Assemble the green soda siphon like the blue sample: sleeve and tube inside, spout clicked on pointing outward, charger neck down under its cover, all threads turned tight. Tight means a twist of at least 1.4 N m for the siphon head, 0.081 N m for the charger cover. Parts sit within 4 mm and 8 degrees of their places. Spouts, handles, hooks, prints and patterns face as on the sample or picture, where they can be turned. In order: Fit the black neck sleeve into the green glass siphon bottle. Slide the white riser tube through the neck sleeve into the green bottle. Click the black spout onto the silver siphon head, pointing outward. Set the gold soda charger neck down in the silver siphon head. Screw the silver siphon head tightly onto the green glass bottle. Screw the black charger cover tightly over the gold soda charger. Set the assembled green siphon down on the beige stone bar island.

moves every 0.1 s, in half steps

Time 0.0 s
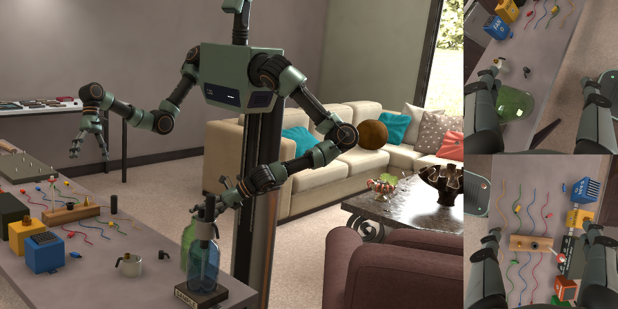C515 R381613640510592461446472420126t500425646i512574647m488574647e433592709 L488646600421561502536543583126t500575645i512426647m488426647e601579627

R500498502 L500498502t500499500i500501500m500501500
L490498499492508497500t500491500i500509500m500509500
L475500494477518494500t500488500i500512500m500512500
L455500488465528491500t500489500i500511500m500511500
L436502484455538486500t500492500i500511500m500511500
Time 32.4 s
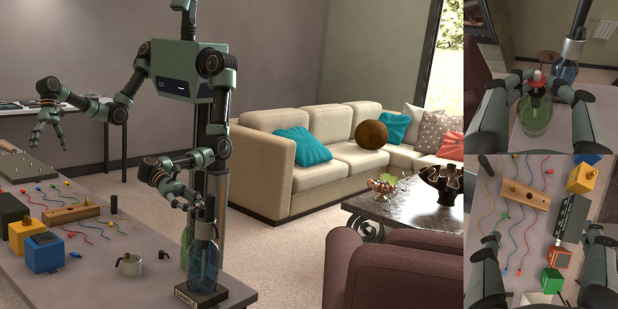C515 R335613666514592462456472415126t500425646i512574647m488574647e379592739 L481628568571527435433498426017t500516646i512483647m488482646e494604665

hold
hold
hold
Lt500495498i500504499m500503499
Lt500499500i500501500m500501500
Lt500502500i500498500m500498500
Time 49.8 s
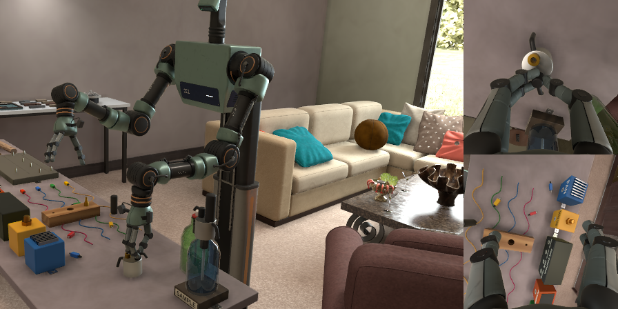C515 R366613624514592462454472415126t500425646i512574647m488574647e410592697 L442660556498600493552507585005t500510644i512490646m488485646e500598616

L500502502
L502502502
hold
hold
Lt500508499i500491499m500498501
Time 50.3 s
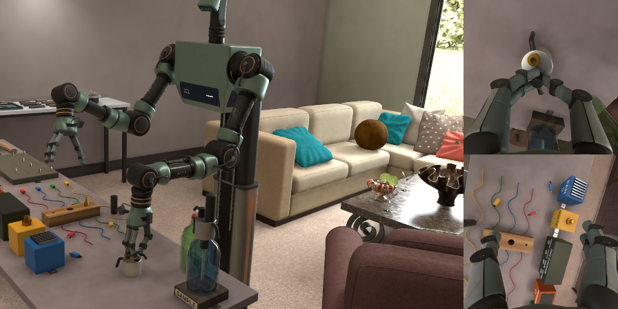C515 R366613624514592462454472415126t500425646i512574647m488574647e410592697 L442661556498600493552507585005t500510644i512490646m488485646e500598616

Lt500512498m500497501
Lt500510496i500491498m500496501
Lt500511499i500491498m500496501
Lt500504502i500488501m500499500
Lt500501504i500492503m500502500
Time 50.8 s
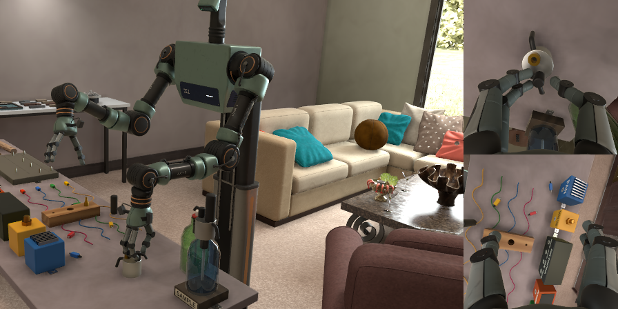C515 R366613624514592462454472415126t500425646i512574647m488574647e410592697 L442661556498600493552507585026t500523641i512480644m488481647e500598616

Lt500498503
Li500500501
hold
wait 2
R504516520498502502500t500508500i500492500m500492500 L500492500t500503500i500503500m500493499
R508536541497504506500t500512500i500488500m500488500 L500486500
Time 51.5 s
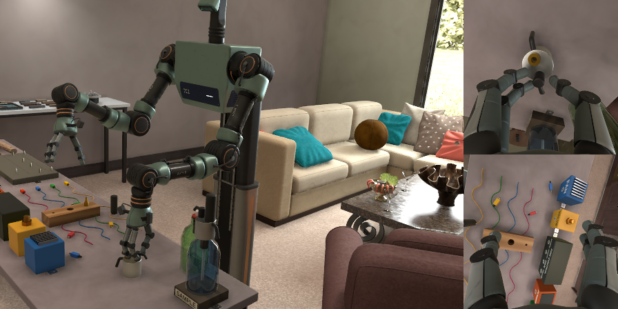C515 R366614624513591462454472416126t500425646i512573647m488573647e411593699 L442661556498600493552507585027t500522645i512474646m488483647e500598616

R512554561501506508500t500511500i500489500m500489500 L502476502498500502500i500502500
R513564575505506508500t500508499i500490499m500490499 L504464504496498504500m500497500
R516572583515506507500t500507500i500489500m500489500 L510452503491496513500
R516578585525508506500t500506500i500489500m500489500 L516442505486496519500
R515580581535508505500t500506500i500488500m500488500 L529434505478494526500
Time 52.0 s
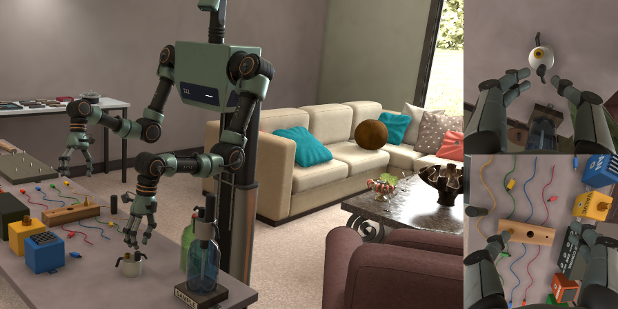C515 R369633645505595470451476416093t500442646i512553647m488553647e421603714 L443650556489599487549517585032t500525645i512476646m488476646e506601619

R515576573539508505500t500507500i500489500m500489500 L539428505475494530500
R513566559537506505500t500508500i500489500m500489500 L549424508471494531500
R512556545530504503500t500508500i500488500m500488500 L553422511468496527500
R508538525518502502500t500509500i500495500m500495500 L547432512472498521500
R503526514510502503500t500509500i500495500m500495500 L537446511475498514500
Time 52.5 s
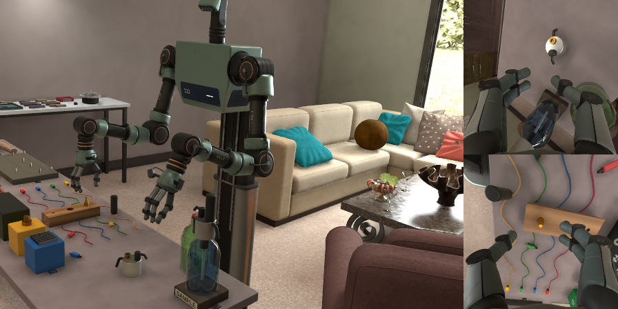C515 R372650659501600498447499415066t500453646i512537647m488537647e428605715 L454631557467586462538549578032t500525645i512476646m488476646e533605627

R500512504t500509500i500496500m500496500 L521470506485498507500
Ri500499500m500499500 L506490503
Rt500508499i500492499m500492499
Rt500503500i500499500m500499500
Rt500508499i500493499m500493499
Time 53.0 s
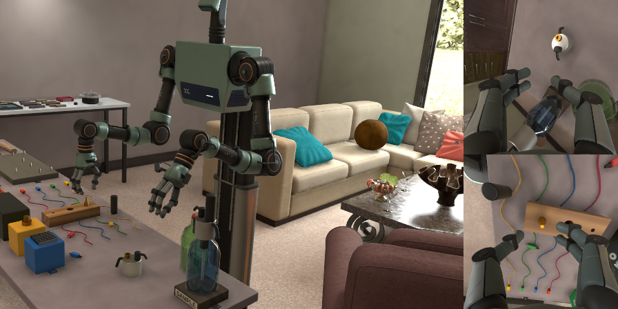C515 R371652660500600500447500415049t500465645i512531646m488531646e428605714 L457627557464582456535556575032t500525645i512476646m488476646e538605629

R502496504t500501500i500502500m500502500
hold
hold
hold
hold
hold
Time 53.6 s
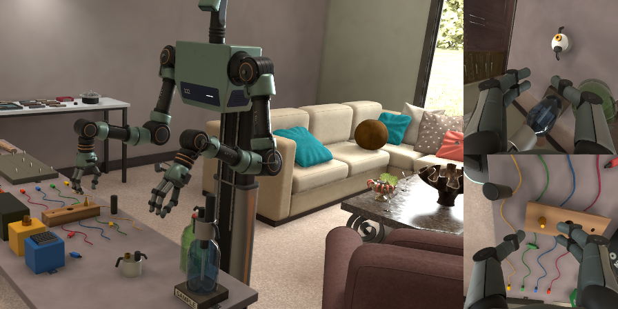C515 R372651660500600500447500415050t500466645i512533646m488533646e428605715 L457627557464582456535556575032t500525645i512476646m488476646e538605629

L500498502
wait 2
R502512500t500504500i500496500m500496500
R502526500t500505500i500495500m500495500
R502538500t500505500
R502542500t500505500i500495500m500495500
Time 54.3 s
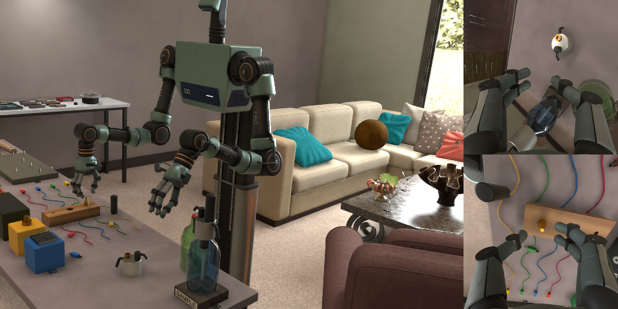C515 R372656659500600500447500415042t500470645i512529646m488529646e429605715 L457627557464582456535556575032t500525645i512476646m488476646e538605629

R502542502t500505500i500495500m500495500
R502536502500500500500t500505500i500495500m500495500
R500524502t500505500i500495500m500495500
R500512502t500505500i500495500m500495500
R500504502t500505500i500495500m500495500
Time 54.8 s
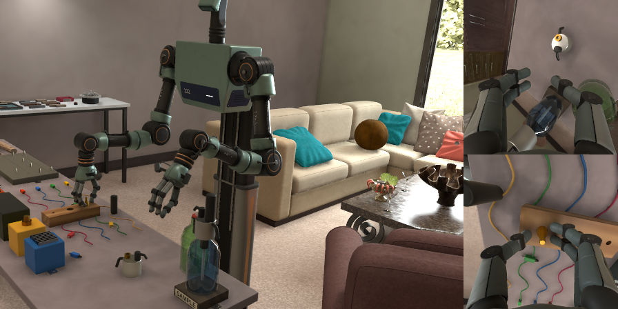C515 R372665659501600500447500415027t500478645i512522646m488522646e429605715 L457627558464582456535556575032t500525645i512476646m488476646e538605629

Rt500505500i500495500m500495500
Rt500505500i500495500m500495500
Rt500505500i500495500m500495500
Rt500505500i500495500m500495500
Rt500505500i500495500m500495500
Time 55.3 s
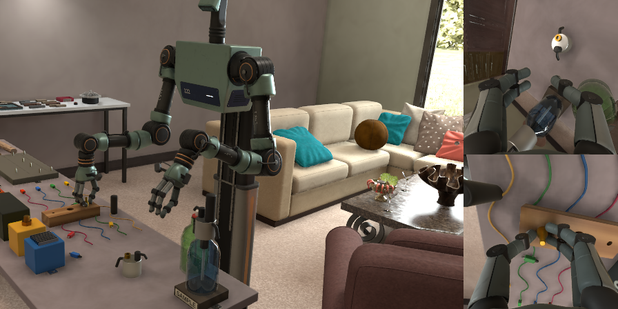C515 R372665659501600500447500415012t500485645i512515646m488515647e429605715 L457627558464582456535556575032t500525645i512476646m488476646e538605629

Rt500505500i500495500m500495500
Rt500501500i500499500m500499500
R502500502t500505498i500497499m500497499
Rt500509496i500494497m500494497
Rt500511494i500492496m500491496
